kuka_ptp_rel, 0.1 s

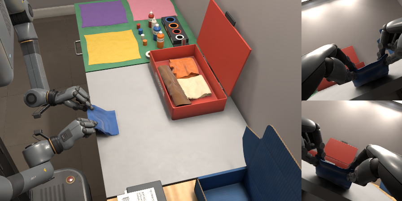R joints -15 39 -62 86 -122 -63 158, 314 -69 59, 78 34 -53, 57 -2 82, 0, tips 16 37 124, 24 54 126, 6 45 63, -14 43 57. L joints 10 40 -93 83 -99 -78 152, 315 31 58, 74 -41 -52, -57 2 -82, 0, tips 16 -38 124, 24 -53 126, 6 -45 63, -14 -43 56. Torso joints 792. Base. Camera 300 -844 971, 20 67 -72, 96 -28 1

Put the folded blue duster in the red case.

R: PTP_REL {A1 -0.08, A2 0.22, A3 0.07, A4 0.50, A5 0.29, A6 0.35, A7 -0.16}
R: GRIP(0.2)
L: PTP_REL {A1 0.09, A2 0.29, A3 0.09, A4 0.56, A5 0.27, A6 0.35, A7 -0.25}
L: GRIP(0.1)
